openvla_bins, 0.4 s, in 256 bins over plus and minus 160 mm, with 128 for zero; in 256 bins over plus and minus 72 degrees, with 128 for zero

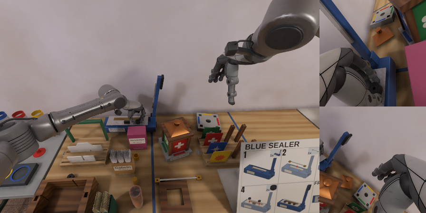R 192 -56 463, 0 76 65, -10 -64 76, 104, tips 9 -10 133, 25 112 135, 7 113 135, -11 113 131. L -124 78 812, -1 77 64, -86 32 -40, 19, tips 16 -34 134, 26 -68 136, 6 -69 136, -11 -43 65. Base. Head -6 40. Camera 668, 0 -76 -65

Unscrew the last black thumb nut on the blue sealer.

128 128 128 128 128 128 255 128 128 128 128 128 128 128 128 128 128 128 128 129 128 128 128 76 83 9 129 127 127 128 130 127 128 128 128 128 127 126 128 128 128 128 128
